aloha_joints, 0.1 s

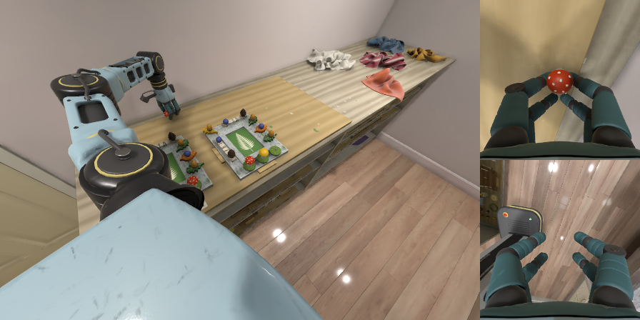R joints 101 105 -89 132 -84 100 -74, 308 -397 970, 0 0 -100, 19 -98 0, 40, tips 18 -28 131, 19 28 131, -19 28 131, -19 -28 131. L joints 75 93 -86 56 97 -81 -126, 303 720 874, 0 0 -100, -4 100 0, 13, tips 19 14 130, 19 -15 131, -19 -11 129, -19 8 128. Torso joints 652. Base. Head 46 53. Camera 103 54 1344, 41 43 -80, 72 -69 0
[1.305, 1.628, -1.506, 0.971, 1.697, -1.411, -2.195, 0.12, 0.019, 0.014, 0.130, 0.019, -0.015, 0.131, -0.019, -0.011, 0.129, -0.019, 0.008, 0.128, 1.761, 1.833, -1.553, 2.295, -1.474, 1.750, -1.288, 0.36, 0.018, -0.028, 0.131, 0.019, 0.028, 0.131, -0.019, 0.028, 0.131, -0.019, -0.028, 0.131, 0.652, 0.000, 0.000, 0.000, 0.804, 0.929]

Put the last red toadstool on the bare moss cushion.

[1.311, 1.633, -1.496, 0.980, 1.688, -1.424, -2.189, 0.00, 0.019, 0.006, 0.128, 0.019, -0.004, 0.126, -0.019, -0.005, 0.126, -0.019, 0.003, 0.126, 1.761, 1.834, -1.553, 2.295, -1.475, 1.750, -1.288, 0.36, 0.018, -0.028, 0.131, 0.019, 0.028, 0.131, -0.019, 0.028, 0.131, -0.019, -0.028, 0.131, 0.652, 0.000, 0.000, 0.000, 0.802, 0.929]
